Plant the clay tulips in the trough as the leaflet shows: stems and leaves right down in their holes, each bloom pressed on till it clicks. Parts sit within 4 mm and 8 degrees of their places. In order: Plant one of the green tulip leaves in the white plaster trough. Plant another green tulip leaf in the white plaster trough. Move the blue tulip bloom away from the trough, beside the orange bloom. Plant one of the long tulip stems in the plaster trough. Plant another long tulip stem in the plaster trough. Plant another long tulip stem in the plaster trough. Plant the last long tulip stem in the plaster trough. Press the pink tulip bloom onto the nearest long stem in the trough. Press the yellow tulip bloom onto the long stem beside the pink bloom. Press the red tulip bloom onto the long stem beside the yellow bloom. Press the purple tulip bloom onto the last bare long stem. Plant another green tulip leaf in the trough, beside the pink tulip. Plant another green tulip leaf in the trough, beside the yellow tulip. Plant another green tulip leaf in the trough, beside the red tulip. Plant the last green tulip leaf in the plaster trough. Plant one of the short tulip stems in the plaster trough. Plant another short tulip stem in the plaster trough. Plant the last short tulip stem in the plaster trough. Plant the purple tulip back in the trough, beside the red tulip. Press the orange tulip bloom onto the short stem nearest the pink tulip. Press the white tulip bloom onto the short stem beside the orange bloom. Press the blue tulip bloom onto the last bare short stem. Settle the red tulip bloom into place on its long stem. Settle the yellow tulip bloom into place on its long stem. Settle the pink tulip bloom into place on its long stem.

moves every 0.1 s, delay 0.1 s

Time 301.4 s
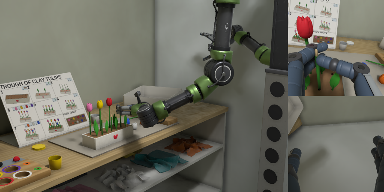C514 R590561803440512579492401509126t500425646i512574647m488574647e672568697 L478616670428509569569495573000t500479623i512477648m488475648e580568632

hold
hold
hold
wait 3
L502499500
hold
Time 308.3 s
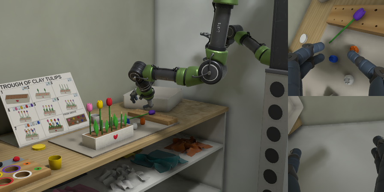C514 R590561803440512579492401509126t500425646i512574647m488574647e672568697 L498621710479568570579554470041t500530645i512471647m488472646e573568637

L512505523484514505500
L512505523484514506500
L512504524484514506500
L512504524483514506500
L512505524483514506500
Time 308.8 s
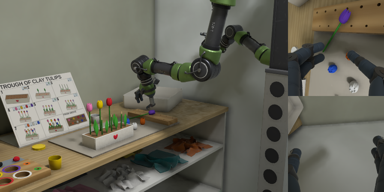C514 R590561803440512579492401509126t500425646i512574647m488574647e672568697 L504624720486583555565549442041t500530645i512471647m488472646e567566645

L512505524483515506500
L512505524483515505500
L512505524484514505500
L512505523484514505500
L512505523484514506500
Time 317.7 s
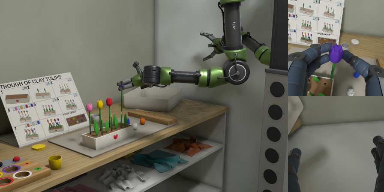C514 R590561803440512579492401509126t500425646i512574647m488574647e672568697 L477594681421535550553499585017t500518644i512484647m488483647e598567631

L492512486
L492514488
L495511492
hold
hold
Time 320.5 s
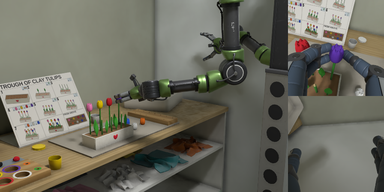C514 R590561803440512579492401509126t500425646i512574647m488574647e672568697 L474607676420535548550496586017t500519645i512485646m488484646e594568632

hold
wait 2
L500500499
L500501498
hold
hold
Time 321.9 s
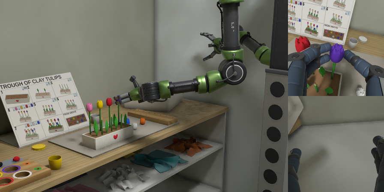C514 R590561803440512579492401509126t500425646i512574647m488574647e672568697 L474608675420535548550496586023t500522646i512482646m488482646e593568632

Lt500510499i500488500m500489500
Lt500507500
Lt500503500i500495500
hold
L505496497
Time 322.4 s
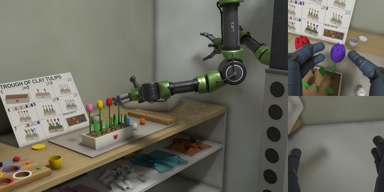C514 R590561803440512579492401509126t500425646i512574647m488574647e672568697 L474608675420535548550496586043t500531646i512471646m488471646e593568632

L512491493
L520489491
L526489492499502499500
L528495498497504497500
L528503507493509495500
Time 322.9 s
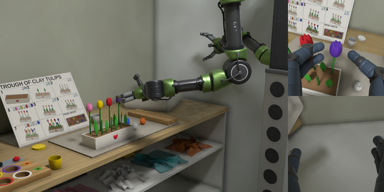C514 R590561803440512579492401509126t500425646i512574647m488574647e672568697 L481605673420536549551497586043t500531646i512471646m488471646e601566633

L529510516491512493500
L530516522489514491500
L529519526488515490500
L527521528487515490500
L523522530487515491500
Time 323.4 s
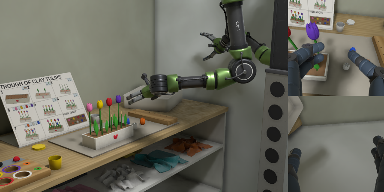C514 R590561803440512579492401509126t500425646i512574647m488574647e672568697 L493611681435552555566502575043t500531646i512471646m488470646e602566631

L519522530488515491500
L514523531488516490500
L509523532488516490500
L506525534487516490500
L504526535487515490500
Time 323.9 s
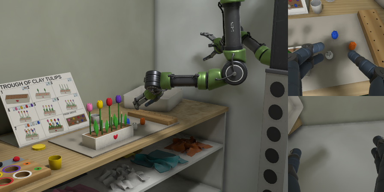C514 R590561803440512579492401509126t500425646i512574647m488574647e672568697 L501622695457571556582504557043t500531646i512471646m488470646e590568630

L503525536488515491500
L503524535488515491500
L503521530490513492500
L503517524492510493500
L503511516494507496500
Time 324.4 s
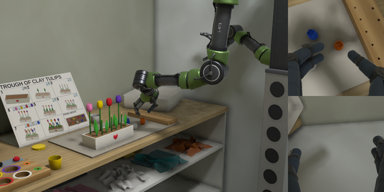C514 R590561803440512579492401509126t500425646i512574647m488574647e672568697 L502632709477583550592502540043t500531646i512471646m488470646e575568636

L502505508497504498500
hold
hold
hold
hold
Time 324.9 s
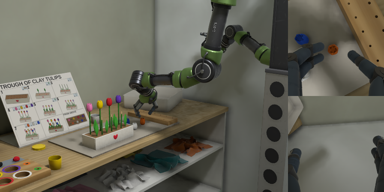C514 R590561803440512579492401509126t500425646i512574647m488574647e672568697 L503635713483587547594500534043t500531646i512471646m488470646e569567640

hold
hold
L500499499
hold
hold
L500500500
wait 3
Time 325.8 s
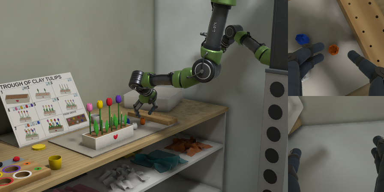C514 R590561803440512579492401509126t500425646i512574647m488574647e672568697 L502635713483587547594500534043t500531646i512471646m488470646e569567640

L500506503
L498513506
L498519507
L498520505
L500520502
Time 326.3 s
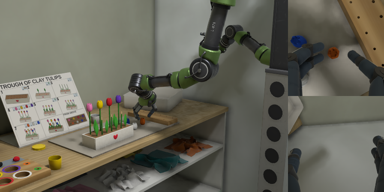C514 R590561803440512579492401509126t500425646i512574647m488574647e672568697 L502641715483587547594500534043t500531646i512471646m488470646e566566642

L501517500
L501511500
L501505499
hold
hold
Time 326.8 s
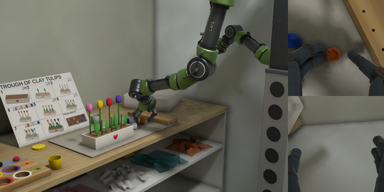C514 R590561803440512579492401509126t500425646i512574647m488574647e672568697 L502646716483587547594500534043t500531646i512471646m488470646e564566643

hold
Lt500495500i500504500m500505500
hold
Lt500495500i500504500
Lt500495500i500504500m500504500
Lt500495500i500504500m500504500
Lt500495500i500504500m500504500
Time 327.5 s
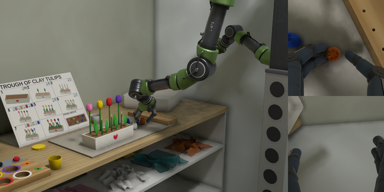C514 R590561803440512579492401509126t500425646i512574647m488574647e672568697 L502646716483587547594500534031t500524646i512476646m488476646e564566643

Lt500495500i500504500m500504500
Lt500495500i500504500m500504500
Lt500495500i500504500m500504500
Lt500497500i500504500m500501500
Lt500500499i500504500m500499500
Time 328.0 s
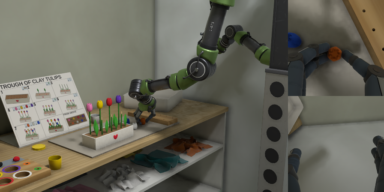C514 R590561803440512579492401509126t500425646i512574647m488574647e672568697 L502646716483587547594500534021t500518646i512481647m488480647e564566643

Lt500492497i500504498m500505498
Lt500481491i500513495m500515495
Lt500478490i500514494m500517494
L501498500t500479490i500516494m500517494
L501494500500499500500t500479490i500517493m500519493
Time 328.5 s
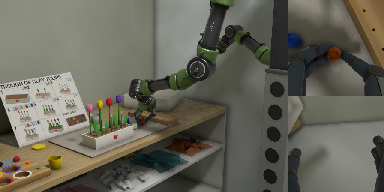C514 R590561803440512579492401509126t500425646i512574647m488574647e672568697 L502646716483587547594500534017t500515644i512482646m488481646e564566643

L501487500500498500500
L501478499500496500500
L500472496500493500500
L499468489500491500500
L496468477500489500500
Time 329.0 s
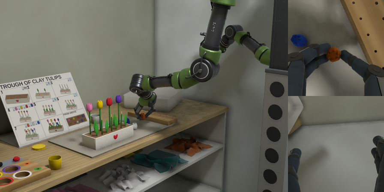C514 R590561803440512579492401509126t500425646i512574647m488574647e672568697 L501637714480587545591500541016t500515644i512482646m488481646e569567640

L493469463500487500500
L491471452500485500500t500477489i500520492m500521492
L490471446500484500500t500474486i500522490m500524490
L489471445500484500500t500471484i500524489m500526488
L489471445500484500500
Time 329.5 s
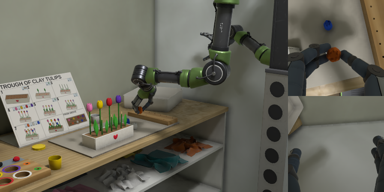C514 R590561803440512579492401509126t500425646i512574647m488574647e672568697 L497624695471587540581500559016t500515644i512483645m488481646e580568633

L487473445500484500500
L485475444500484500500t500472485
L481477444500483501500
L477481444499483501500
L472485446499484500500
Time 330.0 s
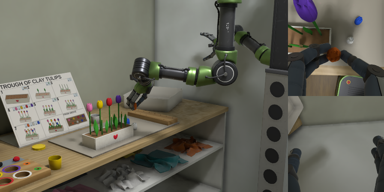C514 R590561803440512579492401509126t500425646i512574647m488574647e672568697 L491614673463586533566499576016t500515644i512483645m488481646e586568632

L467488447499484500500
L464491448499484500500
L463493449499484500500
L464495452499485500500
L468497457500486500500t500474487i500522491m500525490
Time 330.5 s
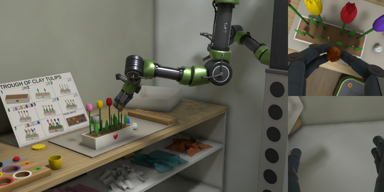C514 R590561803440512579492401509126t500425646i512574647m488574647e672568697 L474610648456587522544499590016t500515644i512483645m488481646e576568632

L473501468500489501500t500477489i500520492m500522491
L478508481t500480491i500517493m500520492
L485510492t500481492m500519493
L492507498499499500500
hold
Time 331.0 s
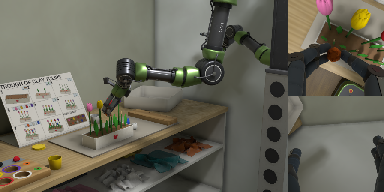C514 R590561803440512579492401509126t500425646i512574647m488574647e672568697 L464612639454587518535500594016t500515644i512483646m488481646e569567630

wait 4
L502499500
hold
hold
hold
L496499501
L491498503499500498500
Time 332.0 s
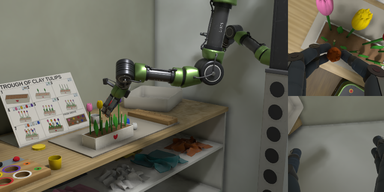C514 R590561803440512579492401509126t500425646i512574647m488574647e672568697 L465613639454587517535500594016t500515644i512483646m488481646e569567630

L486498505499500497500
L485499506499500497500
L487500505499500497500
L490500504499500498500
L495501502
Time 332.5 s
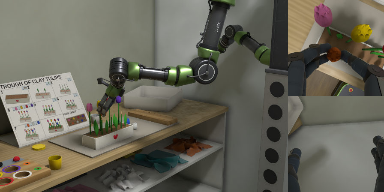C514 R590561803440512579492401509126t500425646i512574647m488574647e672568697 L459613642457589516535500594016t500515644i512483646m488481646e561566629

L499502500
L501503500
L501503500
L501504500
L501503500
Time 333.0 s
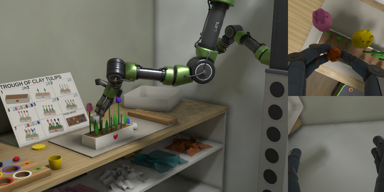C514 R590561803440512579492401509126t500425646i512574647m488574647e672568697 L458614642458589516535500594016t500515644i512483646m488481646e561566629

L501502499
hold
hold
hold
L501501500
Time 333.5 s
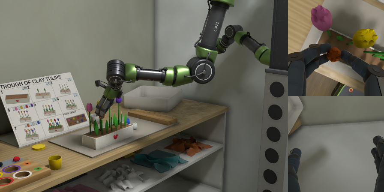C514 R590561803440512579492401509126t500425646i512574647m488574647e672568697 L458615642458589516535500594016t500515644i512483646m488481646e561566629

L501503500
L501507500
L501510500
L501512500
L501513500499500500500t500479491i500518493m500521492
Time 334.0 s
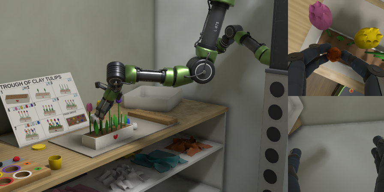C514 R590561803440512579492401509126t500425646i512574647m488574647e672568697 L457617642457589516535500594016t500515644i512483645m488481646e560565629

L502514501497500500500t500476489i500520492m500523490
L502513502495500500500t500471484i500522491m500524490
L501513501497500496500t500470483i500523490m500525490
L500512500501500493500
L500512498506499494500m500525490
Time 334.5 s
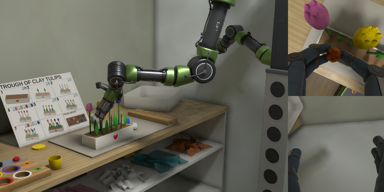C514 R591561803440512579493401509126t500425646i512574647m488574647e672568697 L457618642457589512535504594015t500514643i512483645m488481645e560566630

L502512497509499498500
L504512498506500504500
L505513500501500506500
L504513502497500503500
L502512503495500498500
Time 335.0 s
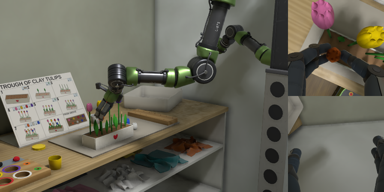C514 R591561803440512579493401509126t500425646i512574647m488574647e672568697 L457618642453587516534501594015t500514643i512483645m488481645e562566629

L501512502497500495500
L500512500500500495500
L501512499502500496500
hold
hold
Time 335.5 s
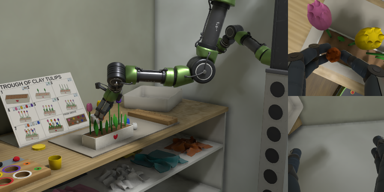C514 R591561803440512579493401509126t500425646i512574647m488574647e672568697 L457618642456589515535502594015t500514643i512483645m488481645e560565629

hold
hold
L502505501
L502499500
L501498500
hold
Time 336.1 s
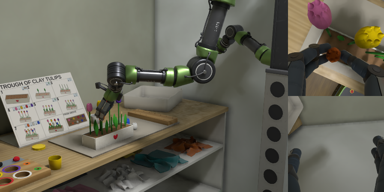C514 R590561803440512579492401509126t500425646i512574647m488574647e672568697 L457617642457589515535501594015t500514643i512483645m488481646e560566629

hold
hold
Lt500478489i500518493m500520493
L502500500t500492497i500506498m500507498
Lt500501500i500499500m500499500
